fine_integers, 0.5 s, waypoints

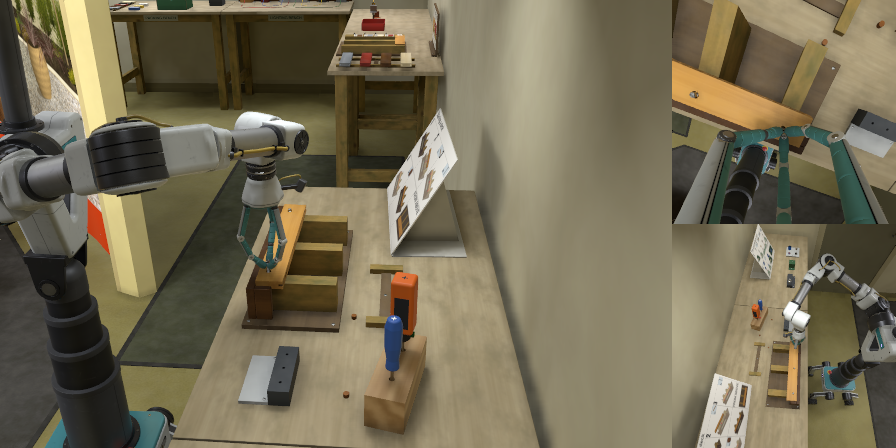R 490 -57 124, 0 0 -100, -17 -98 0, 3, tips 0 -9 199, 7 4 199, -6 3 199. Base. Camera 699 -1232 815, -5 89 -45, 100 4 -2
49034,-5672,12359,-31292,2739,68,295,0,-868,19906,677,372,19942,-635,344,19903,0,0,0

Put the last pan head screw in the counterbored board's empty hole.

49000,-5542,11404,-31285,2738,55,185,0,-828,19843,608,279,19896,-528,371,19879,2,-1,-1
